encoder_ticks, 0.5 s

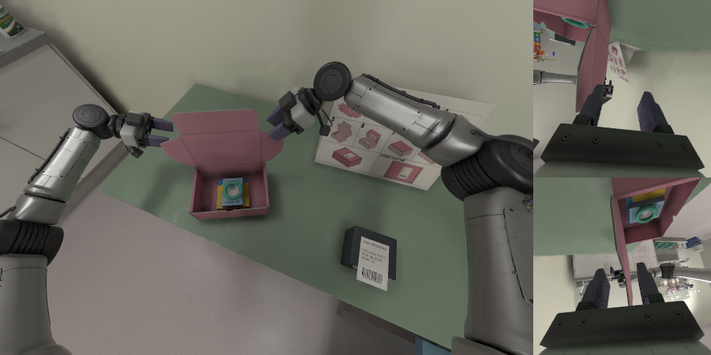R joints 90 30 -85 86 121 -61 -45, 574 -22 243, -7 70 -71, -100 -8 2, 44. L joints 58 51 -49 71 134 -78 -77, 603 311 183, 7 -94 -34, 100 8 -3, 54. Torso joints 256. Base. Head 0 62. Camera 225 0 607, 47 0 -88, 0 -100 0
3070,2390,1082,3030,3420,1351,1537,44,2709,2626,1485,2853,3578,1164,1177,54,256,0,0,2048,2049,2752

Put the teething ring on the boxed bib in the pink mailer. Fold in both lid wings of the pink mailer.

3034,2345,1062,3022,3382,1402,1550,32,2704,2626,1485,2855,3577,1167,1174,54,260,0,0,2048,2051,2752
